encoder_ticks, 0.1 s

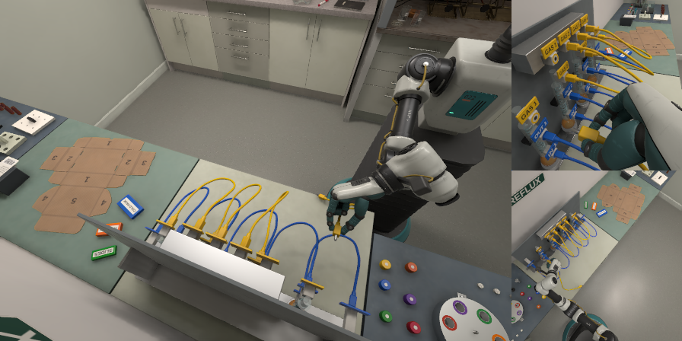R joints 60 -2 83 -40 -97 82, 647 -326 1140, 62 -1 -78, 2 -100 3, 3, tips 18 33 124, 17 59 125, 7 45 62, -10 43 55, -22 42 51. Torso joints 313. Base. Camera 902 -415 1679, -52 -24 -82, -37 93 -4
2730,2028,2993,1595,940,2976,3,18,33,124,17,59,125,7,45,62,-10,43,55,-22,42,51,313,0,0,2048

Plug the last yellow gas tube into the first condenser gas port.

2773,2051,2825,1609,998,3059,0,19,58,114,20,34,114,7,45,62,-11,43,56,-22,42,51,313,0,0,2048
